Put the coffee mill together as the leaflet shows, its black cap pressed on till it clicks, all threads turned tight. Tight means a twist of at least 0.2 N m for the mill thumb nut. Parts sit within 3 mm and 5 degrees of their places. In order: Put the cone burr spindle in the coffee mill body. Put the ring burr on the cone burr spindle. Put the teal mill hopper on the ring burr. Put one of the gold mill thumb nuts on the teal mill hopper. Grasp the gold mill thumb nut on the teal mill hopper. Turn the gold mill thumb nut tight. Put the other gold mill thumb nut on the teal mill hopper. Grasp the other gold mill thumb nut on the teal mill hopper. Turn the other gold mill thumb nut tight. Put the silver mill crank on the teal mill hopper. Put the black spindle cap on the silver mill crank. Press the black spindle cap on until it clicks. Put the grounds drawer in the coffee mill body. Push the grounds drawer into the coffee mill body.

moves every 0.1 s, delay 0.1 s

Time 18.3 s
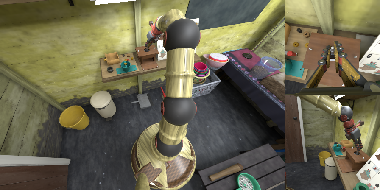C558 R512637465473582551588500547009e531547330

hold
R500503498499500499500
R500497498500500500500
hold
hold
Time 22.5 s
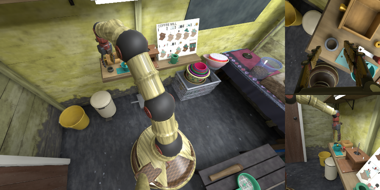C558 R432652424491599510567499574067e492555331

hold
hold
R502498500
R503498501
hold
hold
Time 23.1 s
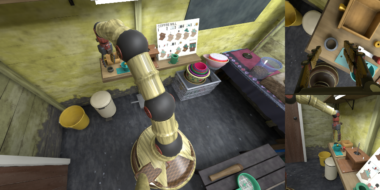C558 R432652425490599510567499574067e493555331

hold
R499507499500493500500
R498515498500487500500
R498523499500488500500
R499523499500492501500
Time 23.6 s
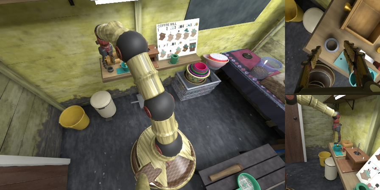C558 R431657425489599508558499582067e492557332

R501518499500496501500
R502510499
R501503499
hold
hold
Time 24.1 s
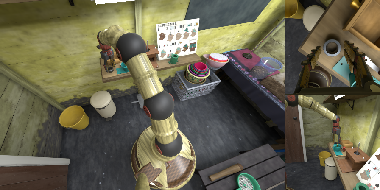C558 R431665424488599508554500584067e491559334

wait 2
R501498500500500500460
R501498500500500500460
R501499500500500500460
hold
R501498499
R501498499500500500460
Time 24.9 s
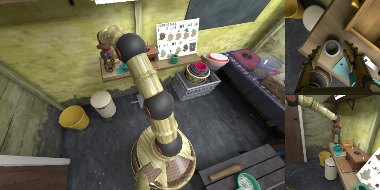C558 R431665425488599508554500584061e491559334

R501498499500500500460
R501498499500500500490
R501498499500500500490
R501498499500500500490
hold
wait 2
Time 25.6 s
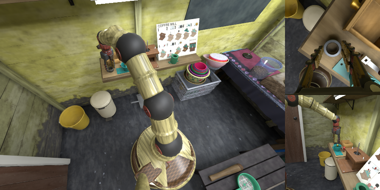C558 R431665424489599508554500584052e491559334

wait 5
R501497499
hold
hold
R503488500
R505479501501500501500
R514470503502502502500
R524468506502504503500
R533465509503506505500
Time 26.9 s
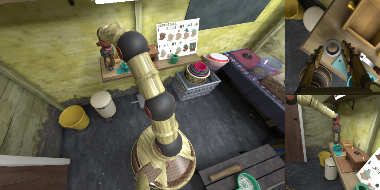C558 R434658425488599509555499584052e494556332

R538466511503507505500
R541468512503507505500
R542470513504508505500
R544474512505508505500
R546475512505508505500
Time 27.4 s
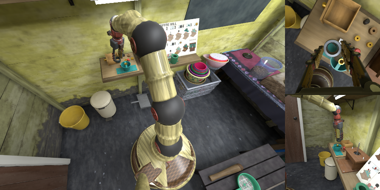C558 R453641431480596518565500576052e507546325

R547477513505509505500
R547479514506509505500
R547481513506509505500
R547481513506509505500
R547480513507509504500
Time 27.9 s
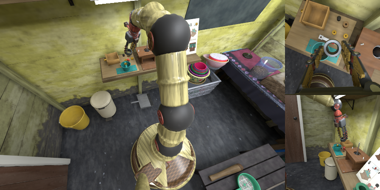C558 R476631437474592530575500566052e520540317

R547480513507508504500
R547479513507508504500
R547480513507509504500
R547480513507509504500
R544480513506509503500
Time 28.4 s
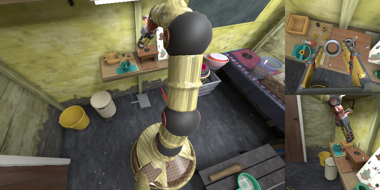C558 R504621446472584547586500552052e528536311

R529484518505507502500
R512490524504504501500
R498501526501502500500
R491509522499501499500
R492520512497500498500
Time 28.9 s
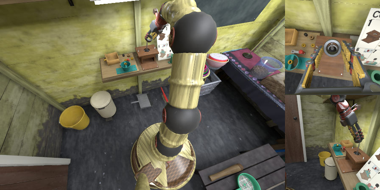C558 R516616457474580555590500543052e532538316

R496527503494500497500
R498529500489500495500
R498526502486500492500
R498522503484500491500
R498517503484500492500
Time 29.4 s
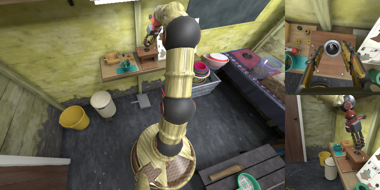C558 R514630462481589541591500542052e529546330

R498510502485500493500
R498507501487500494500
R498504500491500495500
R499502499494500497500
R500499498497500498500
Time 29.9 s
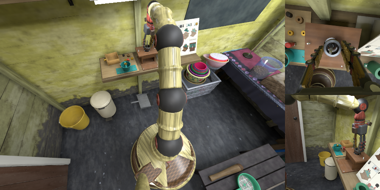C558 R514638463493599516591500542052e526559346

R500498498
hold
hold
hold
hold
hold
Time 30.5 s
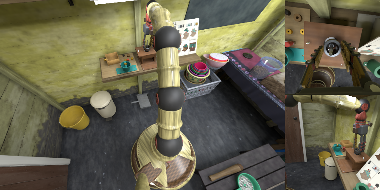C558 R514638463495599513591499542052e525561349

R499497498
hold
R499498498
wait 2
R499498499
R499500500
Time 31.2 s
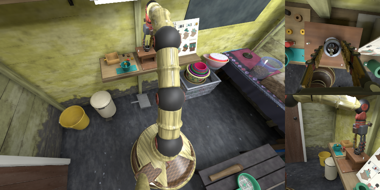C558 R513638463495599513591499542052e525561349

R499502500
R499502500
R500502499
R500502498
R500502498
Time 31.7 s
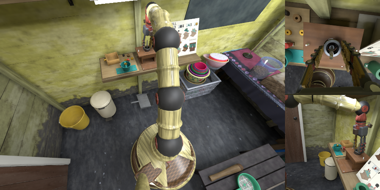C558 R513641464495599513591499542052e525562349

R500503498
R500504498
hold
R500504498499500501500
hold
hold
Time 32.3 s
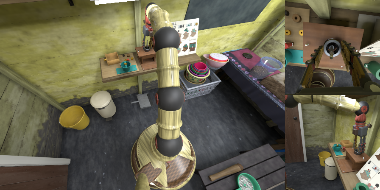C558 R513641464495599514591499542052e525562350

R500499498
R500494498
R500490497
R500488497
hold
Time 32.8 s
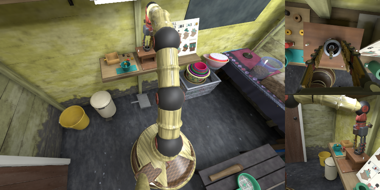C558 R513640463494599512591500542052e525562349

hold
hold
hold
hold
R500498499
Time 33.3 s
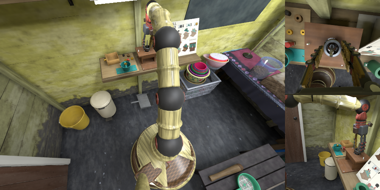C558 R513639463494599513591500542052e525561349

R499501500
R499502500
R500502499
R500501498
R500502498
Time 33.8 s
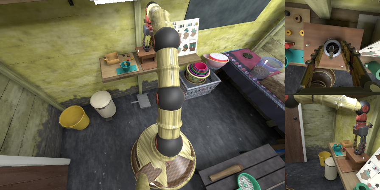C558 R513640464494599513591500542052e525562350

R500502498
R500503498
R500504498
hold
hold
R500499498
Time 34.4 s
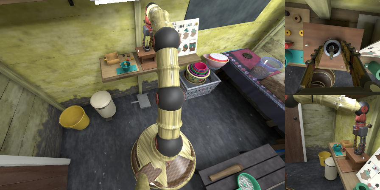C558 R513641464495599514591499542052e525562350

R500494497
R500491497
R500488497
hold
hold
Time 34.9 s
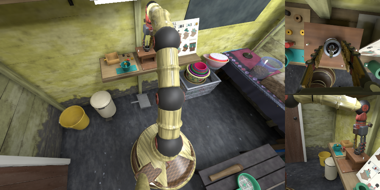C558 R513639463494599513591500542052e525562349

hold
hold
hold
R500498499
R500500499
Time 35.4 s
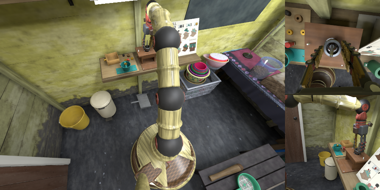C558 R513638463494599513591500542052e525562349

R500502499
R500503499
R500502499
R500502498
R499502498
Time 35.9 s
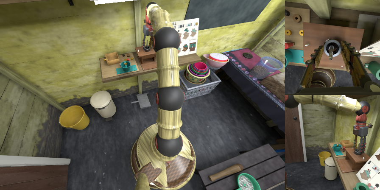C558 R513641464494599513591500542052e525562350

R499503498
R499504498
hold
hold
R500499498
R500494497
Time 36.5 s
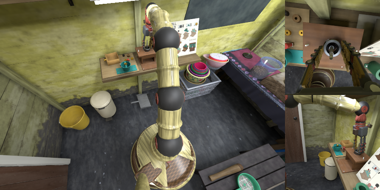C558 R513641464495599514591499542052e524562350

R500490497
R500488497
hold
hold
R500497499
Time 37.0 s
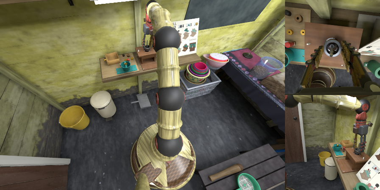C558 R513638463494599513591500542052e525561349

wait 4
R500497498
hold
hold
R499498498
R498500498
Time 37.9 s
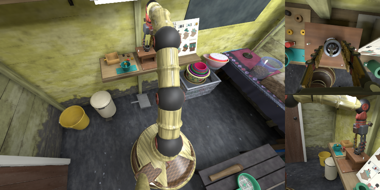C558 R513638463494599513591500542052e525561349

R497502499
R498503499
R499503498
R500502498
R500501498
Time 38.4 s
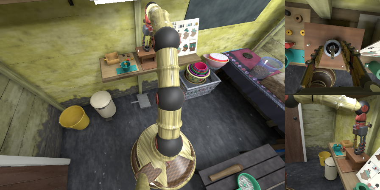C558 R512640463494599513591500542052e525562349

R500502498
R500503498
R500503499
R500501499
hold
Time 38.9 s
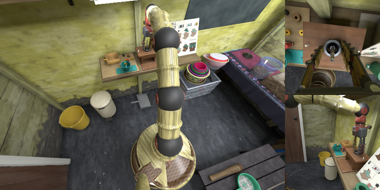C558 R512643463494599513591500542052e525562350

hold
hold
R500498498500500500513
hold
hold
hold
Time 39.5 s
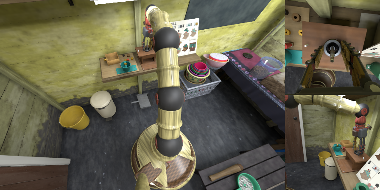C558 R513644463494599513591500542053e525562350

hold
hold
R500496497501500500500
R501488494502500501500
R504483488504500502500
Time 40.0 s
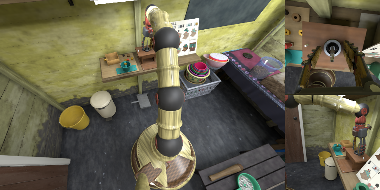C558 R513643463494599513591500542066e525562349

R508485480507500503500
R504491472510498505534
R491494467513495507500
R477495465514492507500
R465497466514489508500
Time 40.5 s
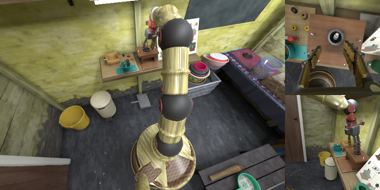C558 R512638452486595528589500546066e527547330

R459499467513488509500
R459501468512488509500
R459503468512488510500
R459506467512487511500
R461508469511488511500
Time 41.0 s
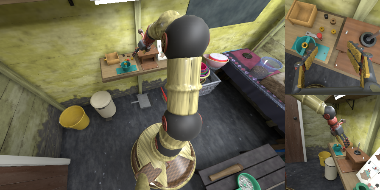C558 R492639436464581545577499563091e527538309

R465508473509490510500
R471507478507491509500
R479504483505493508500
R486502489503495506500
R493499495
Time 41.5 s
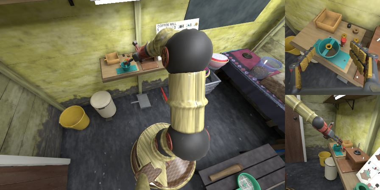C558 R475644423444566550566499576100e526541301

hold
hold
hold
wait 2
R500499500
hold
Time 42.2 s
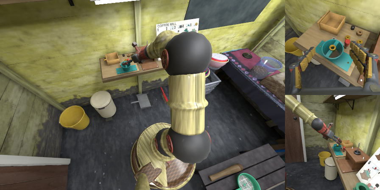C558 R473644422441564549564500577100e526542301

hold
hold
R497505501501502500500
R493512503501504500500
R489518505500505500500
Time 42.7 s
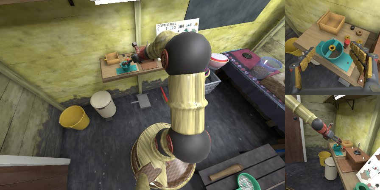C558 R472645422442564550565500576100e526542301

R489520507500505500500
R490522507500503500500
R492519507
R494513505
R496507503
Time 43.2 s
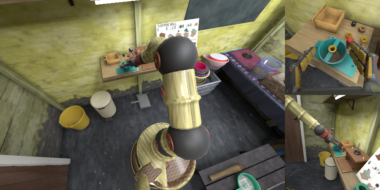C558 R467656426445565553569500572100e523548308

R499502501
hold
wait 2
R500498499500500500460
R500498499500500500460
R500498499500500500460
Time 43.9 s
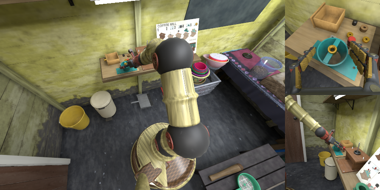C558 R466659427445564553569500572100e522550309

hold
hold
hold
R500499499500500500460
R500498499500500500460
R500499499500500500490
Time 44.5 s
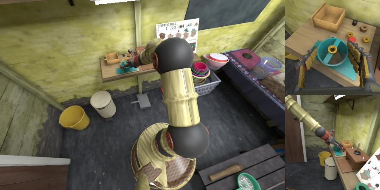C558 R466659427445564553569500572084e522550309

R500499499500500500490
R501499499500500500490
hold
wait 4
R501490499
R504480498
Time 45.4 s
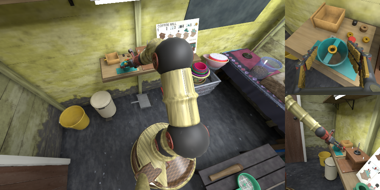C558 R466659427445565553569500572083e522550309

R512469496
R521466492
R529464492
R534464494
R536464503
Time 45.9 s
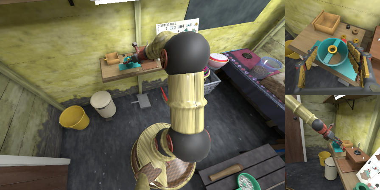C558 R476643424445564553569500572083e526542301

R536466512
R535468521
R533469527501500500500
R532470529
R532470529
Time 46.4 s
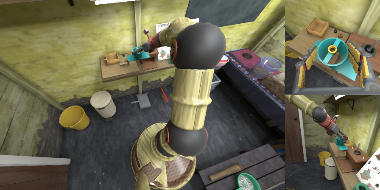C558 R495627434445565553569500572083e531537301

R531469528
R531469528
R530470528
R528472529
R515480531
